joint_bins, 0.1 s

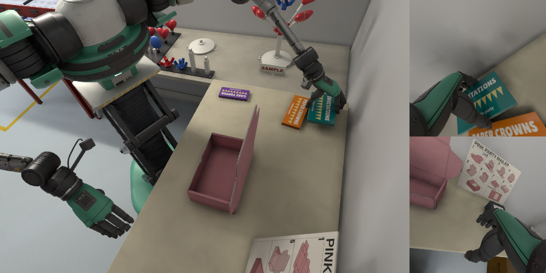R joints 104 90 -121 129 53 -39 48, 412 -275 152, 0 13 -99, 99 15 2, 73, tips 15 3 124, 21 91 125, 4 91 125, -13 91 122, -28 93 108. L joints 89 62 -121 69 62 -29 62, 567 509 51, 1 -1 -100, -89 -46 -1, 92, tips 15 8 124, 21 -101 126, 4 -98 125, -12 -98 122, -28 -96 107. Torso joints 309. Base. Camera 792 -209 773, -51 34 -79, 67 73 -11

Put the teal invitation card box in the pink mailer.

128 128 128 128 128 128 128 194 128 128 128 128 128 128 128 128 128 128 128 128 128 128 128 130 140 130 152 109 117 144 205 128 128 128 128 128 128 128 128 128 128 128 128 128 128 128 128 128 128 128
